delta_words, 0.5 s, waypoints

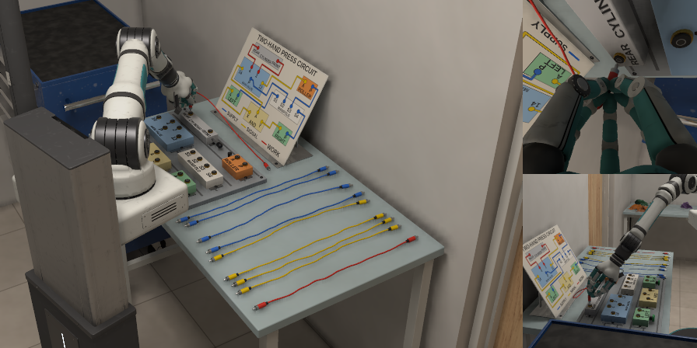R -244 1238 2321, 28 78 56, -68 -25 69, 8, tips 0 -12 147, 11 -3 147, 8 10 147, -6 9 147, -10 -3 146. Base. Camera 1346, 0 55 83, 100 0 0

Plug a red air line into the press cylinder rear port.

R down 14 away 3 tipaway 1 cw 1 close 2t500502499i499501499m499498499r501480489l508515493
